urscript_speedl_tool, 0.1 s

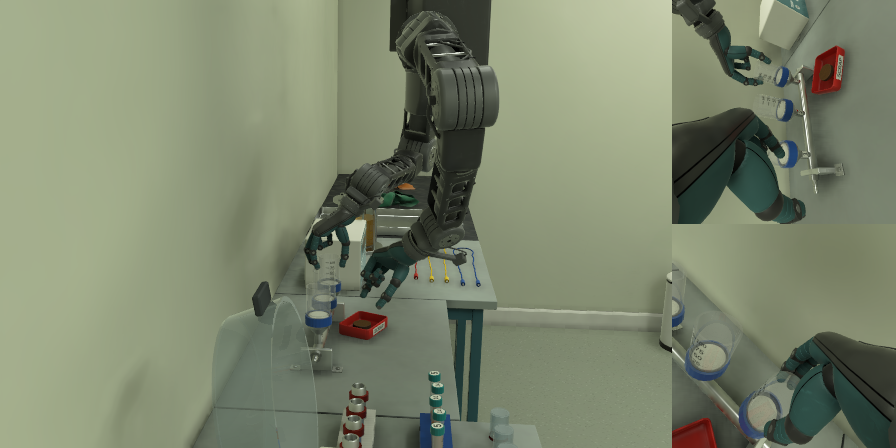R -15 552 1822, 1 100 -1, -99 1 -15, 47, tips 15 14 124, 24 76 126, 6 76 125, -10 42 57. L 80 542 1540, -51 82 -24, 41 0 -91, 37, tips 15 -11 125, 15 -82 126, 6 -44 74, -10 -40 66. Base. Camera 718, 0 24 97, 100 -1 0

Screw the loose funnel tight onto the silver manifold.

speedl(in_tool([-0.004, 0.001, -0.003, 0.03, 0.01, 1.83]), a=5) # right
rq_move(171) # right
set_thumb([-0.003, 0.021, -0.009]) # right
set_index([0.000, 0.000, 0.000]) # right
set_middle([-0.001, -0.015, -0.009]) # right
set_ring([0.000, 0.000, 0.000]) # right
speedl(in_tool([0.000, 0.000, 0.000, 0.00, 0.00, 0.00]), a=5) # left
rq_move(156) # left
set_thumb([0.000, 0.000, 0.000]) # left
set_index([0.000, 0.000, 0.000]) # left
set_middle([0.000, 0.000, 0.000]) # left
set_ring([0.000, 0.000, 0.000]) # left
set_base([0.000, 0.000, 0.00])
